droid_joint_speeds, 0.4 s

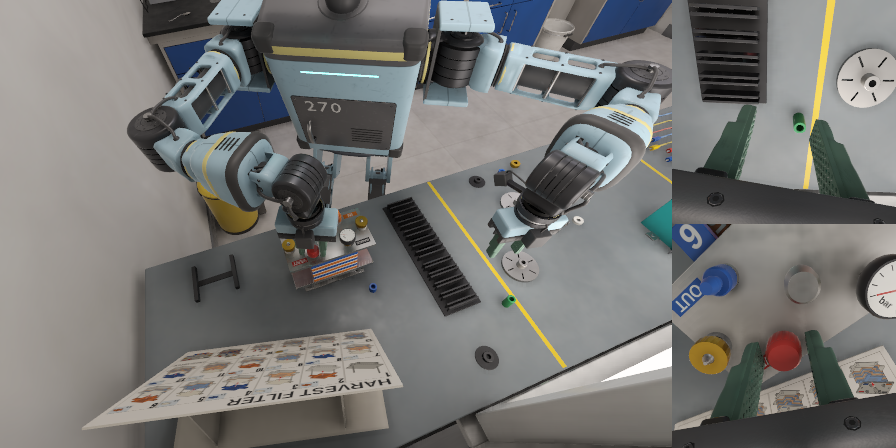R joints 108 14 -85 92 87 -94 -106, 470 -7 161, 0 0 -100, -8 100 0, 34. L joints 113 77 -91 118 90 -90 -119, 406 390 162, 0 0 -100, -34 94 0, 44. Torso joints 450. Base. Camera 783 121 726, -56 -13 -82, -18 98 -4

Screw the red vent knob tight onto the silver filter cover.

[0.00, 0.00, 0.01, 0.00, -0.01, -0.01, -1.59, 0.69, 0.00, 0.00, 0.00, 0.00, 0.00, 0.00, 0.00, 0.60, 0.000, 0.000, 0.000, 0.000]
